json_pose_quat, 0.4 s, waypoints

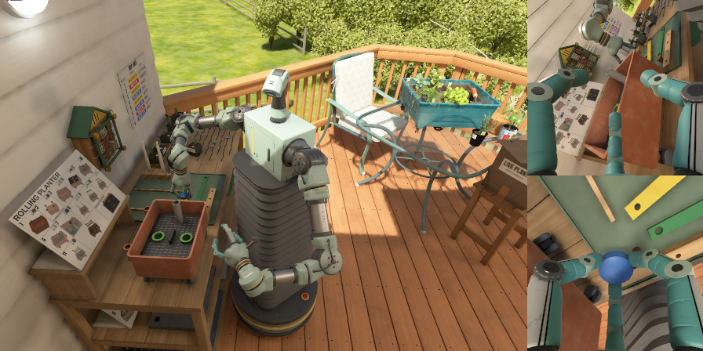R 374 -296 950, 3 -6 -100, -99 16 -3, 35, tips 0 -25 146, 23 13 146, -22 13 146. L 390 155 1076, -12 -99 0, -86 10 -50, 67, tips 0 42 146, 36 -21 147, -36 -21 146. Base. Camera 752 900 1999, -47 -64 -61, -81 58 1
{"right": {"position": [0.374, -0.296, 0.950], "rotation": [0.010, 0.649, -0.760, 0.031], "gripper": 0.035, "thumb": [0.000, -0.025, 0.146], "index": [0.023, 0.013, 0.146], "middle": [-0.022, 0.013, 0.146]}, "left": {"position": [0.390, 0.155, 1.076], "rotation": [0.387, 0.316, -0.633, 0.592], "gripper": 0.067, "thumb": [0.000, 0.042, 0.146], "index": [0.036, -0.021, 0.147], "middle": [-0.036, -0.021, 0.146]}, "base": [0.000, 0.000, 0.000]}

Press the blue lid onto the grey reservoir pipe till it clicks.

{"right": {"position": [0.384, -0.266, 1.060], "rotation": [0.024, 0.648, -0.759, 0.065], "gripper": 0.021, "thumb": [0.000, -0.015, 0.142], "index": [0.010, 0.005, 0.140], "middle": [-0.010, 0.006, 0.141]}, "left": {"position": [0.391, 0.155, 1.076], "rotation": [0.385, 0.312, -0.636, 0.592], "index": [0.035, -0.021, 0.147]}}
